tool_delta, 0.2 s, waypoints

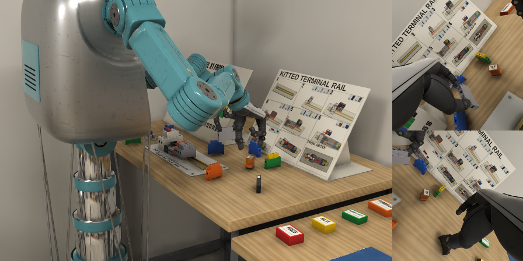R 155 456 1473, 0 100 0, 84 0 54, 35, tips 15 12 124, 15 81 125, 6 44 74. L 98 464 1681, 1 100 0, -97 1 -25, 19, tips 15 -23 124, 16 -70 125, 7 -44 67. Base. Camera 1402, 0 27 96, 100 0 0

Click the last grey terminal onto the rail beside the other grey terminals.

R500500500t500500500i500500500m500500500 L486558488499500484485t502478494i502520494m500500498 B500500500
